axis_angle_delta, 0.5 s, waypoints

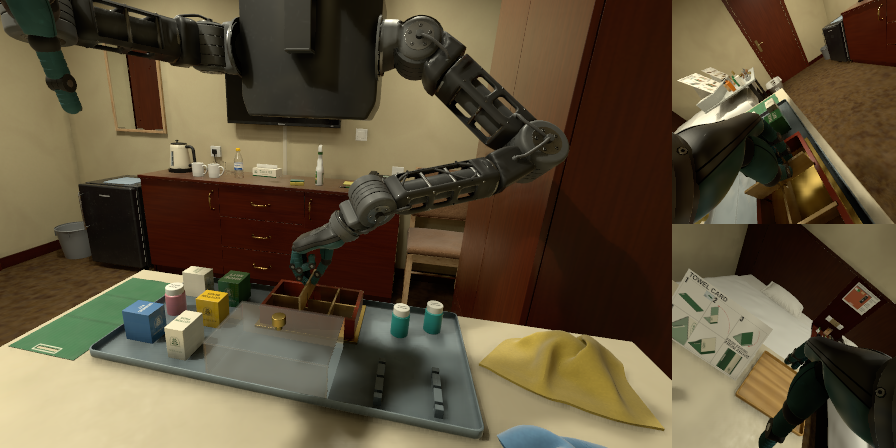R 629 -92 1212, 0 0 -100, 100 0 0, 96, tips 15 -12 123, 21 106 124, 4 106 125, -13 107 122. L 247 73 886, -6 -8 -100, 3 100 -8, 0, tips 14 -40 124, 24 -54 125, 5 -53 125, -10 -43 56. Camera 862 239 1204, -94 -18 -30, -20 98 4

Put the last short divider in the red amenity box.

right position: 0.0 0.0 0.0
left position: -0.6 0.0 -0.7; rotation: -0.06 -1.00 0.01 6.2; thumb: 0.1 -1.8 -0.7; index: -0.2 0.9 -0.4; middle: 0.1 1.0 -0.5; ring: 0.0 0.0 0.0
